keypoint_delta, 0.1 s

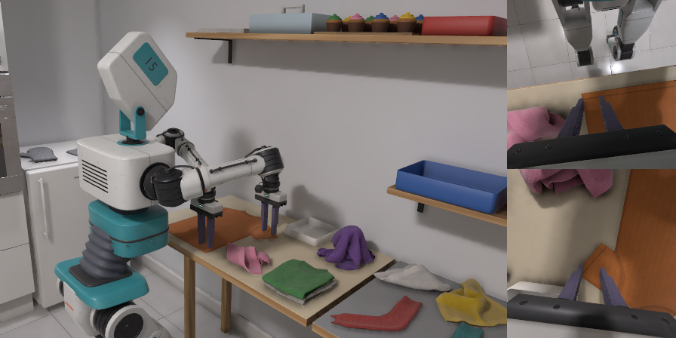R 90 704 1560, 0 100 0, -71 0 70, 39. L -148 704 1424, 0 100 0, -71 0 70, 36. Base. Camera 1514, 1 28 96, 100 -4 0

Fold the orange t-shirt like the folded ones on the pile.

R499511500 L499511501 B500500500
